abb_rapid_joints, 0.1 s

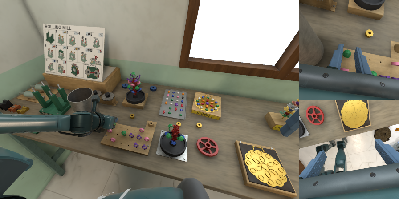R joints -26 123 34 117 -62 80 -138, 377 -299 286, 0 0 -100, 0 -100 0, 110. L joints 55 75 -88 126 -164 54 -99, 448 303 70, 69 1 -72, 2 -100 0, 26. Torso joints 461. Base. Head 16 41. Camera 110 23 546, 72 20 -66, 27 -96 0
T_ROB_R: MoveAbsJ [-26.2,122.9,33.9,117.4,-62.4,79.9,-138.1], vmax, fine, tool0;
T_ROB_R: g_MoveTo 110.0;
T_ROB_L: MoveAbsJ [55.3,74.5,-88.2,126.2,-163.8,53.8,-99.4], vmax, fine, tool0;
T_ROB_L: g_MoveTo 26.1;
Set_torso [460.8];
Set_base [0.0,0.0,0.0];
Set_head [15.8,41.3];

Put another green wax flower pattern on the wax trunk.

T_ROB_R: MoveAbsJ [-26.3,122.9,33.9,117.5,-62.5,79.7,-138.1], vmax, fine, tool0;
T_ROB_L: MoveAbsJ [48.2,74.0,-81.0,125.7,-164.0,53.7,-101.7], vmax, fine, tool0;
Set_torso [461.8];
